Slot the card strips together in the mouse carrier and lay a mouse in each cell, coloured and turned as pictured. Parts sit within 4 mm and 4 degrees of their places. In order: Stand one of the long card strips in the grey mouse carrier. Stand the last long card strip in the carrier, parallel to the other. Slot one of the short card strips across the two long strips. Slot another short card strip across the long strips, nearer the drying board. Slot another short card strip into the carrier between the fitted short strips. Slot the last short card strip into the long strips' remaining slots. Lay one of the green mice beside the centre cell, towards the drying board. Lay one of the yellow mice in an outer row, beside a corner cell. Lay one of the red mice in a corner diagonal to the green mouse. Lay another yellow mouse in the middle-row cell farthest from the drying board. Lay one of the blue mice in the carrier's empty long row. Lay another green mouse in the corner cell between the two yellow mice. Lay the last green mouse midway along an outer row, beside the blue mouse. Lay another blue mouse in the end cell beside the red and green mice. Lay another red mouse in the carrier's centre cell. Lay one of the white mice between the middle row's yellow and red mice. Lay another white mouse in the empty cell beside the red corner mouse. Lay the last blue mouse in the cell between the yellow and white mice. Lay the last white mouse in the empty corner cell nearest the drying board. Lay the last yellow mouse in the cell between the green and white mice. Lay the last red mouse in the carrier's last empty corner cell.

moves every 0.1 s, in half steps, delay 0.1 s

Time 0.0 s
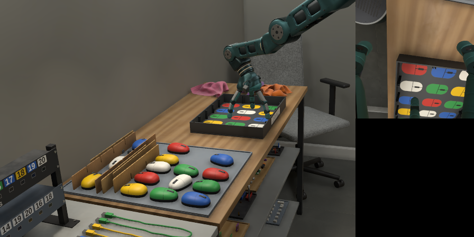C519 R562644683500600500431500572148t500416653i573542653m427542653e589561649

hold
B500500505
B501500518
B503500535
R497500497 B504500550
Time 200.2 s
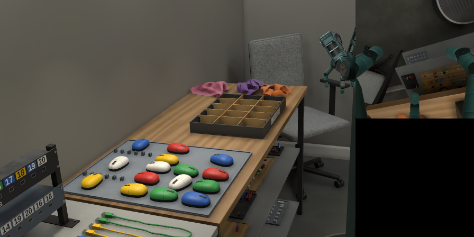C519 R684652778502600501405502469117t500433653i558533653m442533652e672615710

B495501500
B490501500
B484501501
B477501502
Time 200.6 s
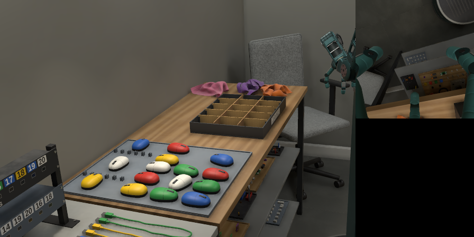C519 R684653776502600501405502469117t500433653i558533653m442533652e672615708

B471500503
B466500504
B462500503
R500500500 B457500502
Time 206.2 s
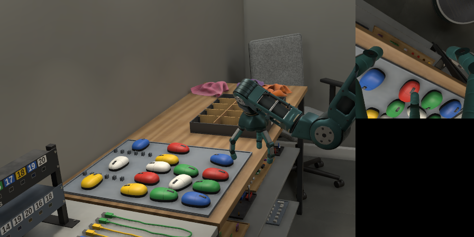C519 R548652599500600502463502407117t500433653i558533653m442533652e596615546

B541504580
B541504578
B540503576
B538503574
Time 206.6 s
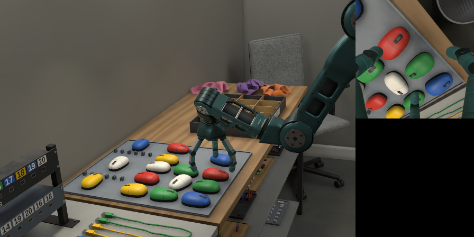C519 R511652583500600502490502401117t500433653i558533653m442533652e569615544

B536503571
B534503567
B532503562
B530503558
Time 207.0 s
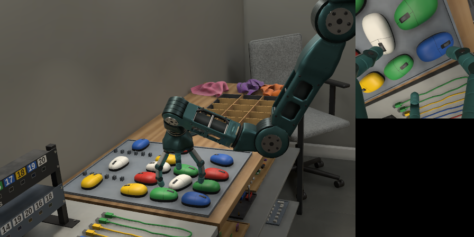C519 R489652566499600502509502400117t500433653i558533653m442533652e555615540

B528502552
B525502546
B522502542
B519502537
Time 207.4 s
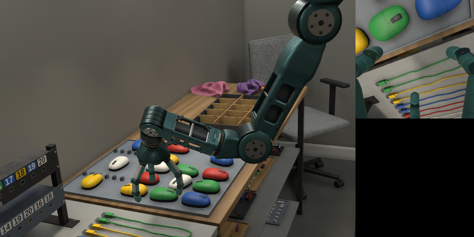C519 R473652548499600502525502403117t500433653i558533653m442533652e542615533

R503498501 B516501530
B513501524
R501500502 B509501518
B505501512
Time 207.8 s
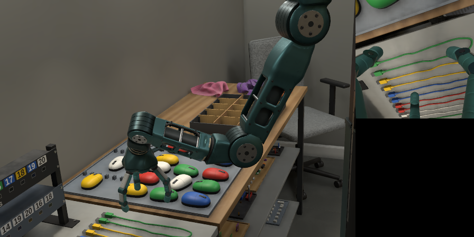C519 R465652538499600502533502406117t500433653i558533653m442533652e535615528

B502501507
R503498501
hold
hold
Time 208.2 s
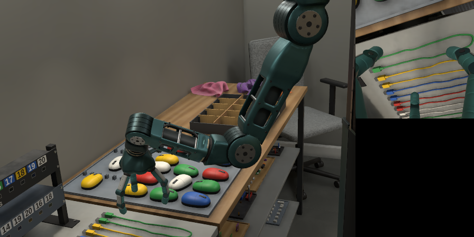C519 R464652537499600502534502406117t500433653i558533653m442533652e533615527

hold
hold
hold
hold
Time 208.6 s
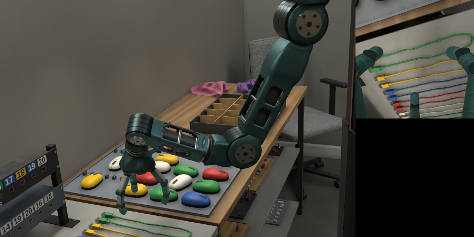C519 R464652536499600502535502406117t500433653i558533653m442533652e533615527

R516498518502508499500 B500500500
R533496536506516498500
R548496552508522498500
R560496563508526498500
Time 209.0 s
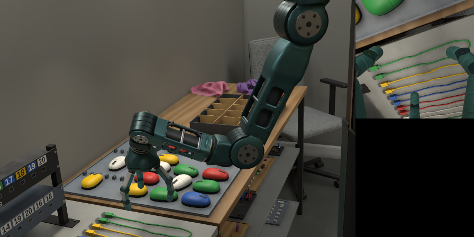C519 R469652541500600504527504404117t500433653i558533653m442533652e535616528

R570494572510530497500
R576494578511534496500
R580494584512538498500
R582496585512538498500
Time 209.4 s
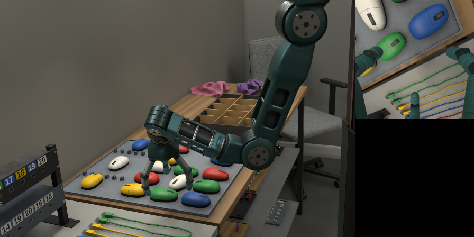C519 R487650560503599512500512401117t500433653i558533653m442533652e546620533

R581498583512538498500
R578500580513536500500
R572504573513534500500
R564508568513530500500
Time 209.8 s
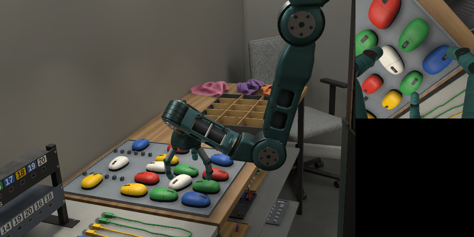C519 R502650576507598518476519405117t500433653i558533653m442533652e553622535

R551512555512524498500
R540518540508518499500
R522526522506510500500
R507530508
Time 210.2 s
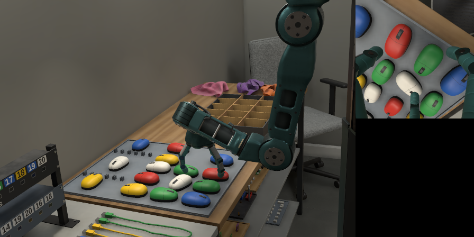C519 R513653587510597523460525412117t500433653i558533653m442533652e558623536

R500520500
hold
hold
hold
R503510501
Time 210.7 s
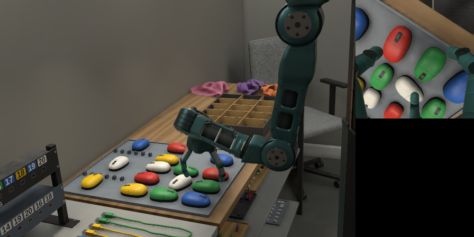C519 R513657587510596524460526412117t500433653i558533653m442533652e560623536

R505522503498498501500
R504528501
R502526499
R500522500
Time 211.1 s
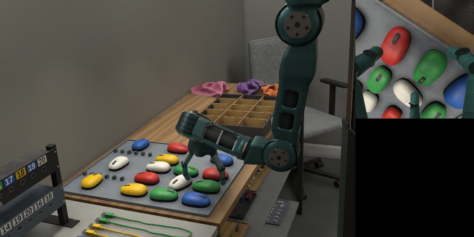C519 R514661587510597523461525412117t500433653i558533653m442533652e562623535

R500516500
hold
hold
hold
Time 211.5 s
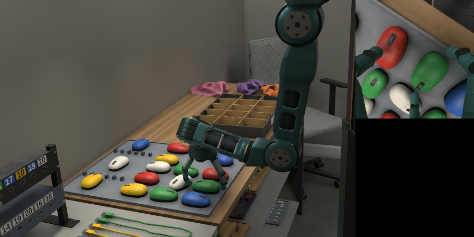C519 R514664587510597523461525412117t500433653i558533653m442533652e562623535

R500500500t500505502i498499501m502499501
Rt500528507i490494505m515491505
Rt500555505i473485509m527484509
Rt500575493i464479508m536479508
Rt500577478i468481504m530483505
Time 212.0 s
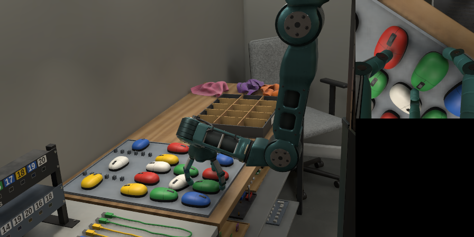C519 R514664588510597524461526412088t500455660i550529658m453527657e562623535

Rt500553476i473485501
Rt500528482i473484500m528484499
Rt500516488i471483499m530482498
R502514499499500496500t500505495i468482498m533481497
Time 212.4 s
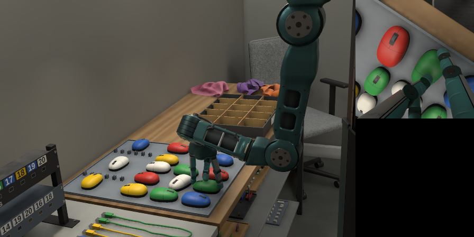C519 R514662587509597524460525412074t500531639i547527663m456525664e562623535

R502516499t500496504i481489501m520489500
Rt500496504
Rt500496504
Rt500496503
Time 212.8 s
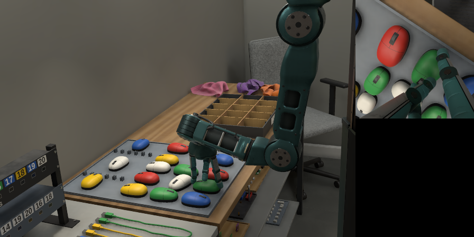C519 R514662587509597523460525412074t500531638i547527663m457525664e562623535

Rt500496503
Rt500496503i489494501m512493500
Rt500495503
Rt500495503
